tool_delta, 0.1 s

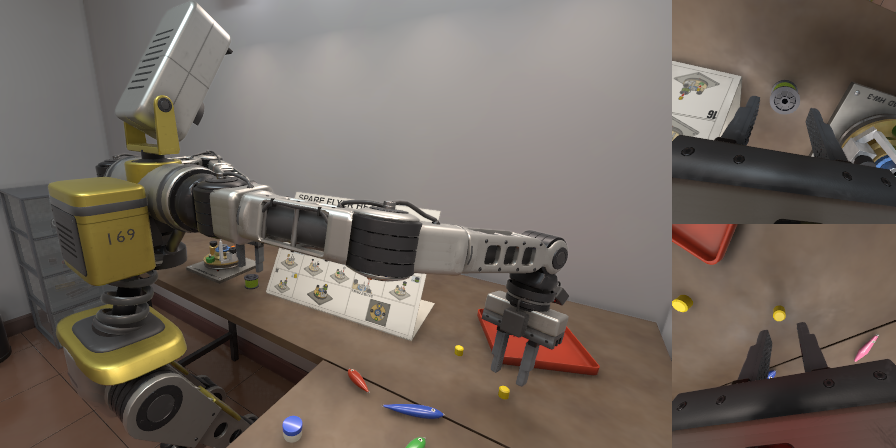R 299 396 483, -14 98 -12, 64 0 -77, 31. L -238 385 893, 0 100 0, -86 0 51, 56. Base. Camera 453, 0 28 96, 100 -1 0

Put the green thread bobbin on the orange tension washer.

R500500500 L499500502 B500500500
